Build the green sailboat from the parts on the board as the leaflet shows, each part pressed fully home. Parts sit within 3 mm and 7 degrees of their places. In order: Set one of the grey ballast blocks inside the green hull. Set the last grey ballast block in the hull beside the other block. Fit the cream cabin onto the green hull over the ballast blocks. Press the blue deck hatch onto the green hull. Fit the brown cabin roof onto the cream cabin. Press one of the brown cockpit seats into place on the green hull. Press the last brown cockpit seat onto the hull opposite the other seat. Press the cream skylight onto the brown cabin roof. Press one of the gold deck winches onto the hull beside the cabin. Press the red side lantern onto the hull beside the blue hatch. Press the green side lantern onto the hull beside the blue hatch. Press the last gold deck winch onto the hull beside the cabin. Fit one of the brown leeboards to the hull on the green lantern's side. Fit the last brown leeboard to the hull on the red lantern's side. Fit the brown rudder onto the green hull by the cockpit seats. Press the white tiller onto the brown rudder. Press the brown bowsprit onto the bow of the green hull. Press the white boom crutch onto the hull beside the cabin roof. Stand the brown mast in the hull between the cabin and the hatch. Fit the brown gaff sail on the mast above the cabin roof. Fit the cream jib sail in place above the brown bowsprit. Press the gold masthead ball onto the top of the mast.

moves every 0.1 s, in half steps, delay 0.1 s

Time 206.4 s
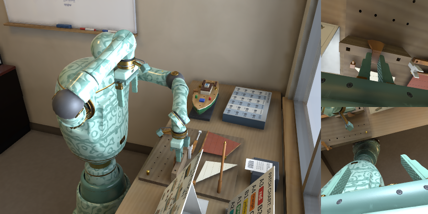C530 R468632499500600500468500405110e429608446 L517713508502600500533499594015e516649582

L512426531500480500500
L519430549500472500500
L522438562500466502500
L525450566500462502500
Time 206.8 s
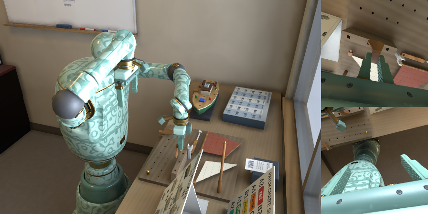C530 R468632499500600501468501405110e429608446 L520699516503600500518500598015e519640591

L525460566500460502500e520484561
L527468567502460500500e518492563
L527474567502462500500
L525478566500462500500
